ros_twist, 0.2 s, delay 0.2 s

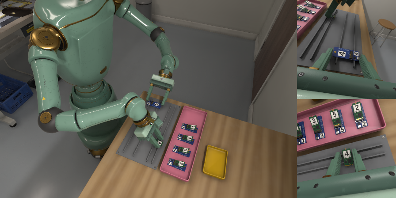R 639 -281 21, 51 3 -86, 4 -100 -1, 29. L 531 -86 21, 6 -88 -47, -100 -6 0, 69. Camera 785 -662 732, -30 60 -74, 89 45 0

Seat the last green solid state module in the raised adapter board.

right_twist: {linear: {x: 0.002, y: -0.001, z: 0.021}, angular: {x: 0.00, y: 0.00, z: 0.00}}
right_gripper: {position: 0.010}
left_twist: {linear: {x: 0.003, y: -0.001, z: 0.023}, angular: {x: 0.00, y: 0.00, z: 0.00}}
left_gripper: {position: 0.057}
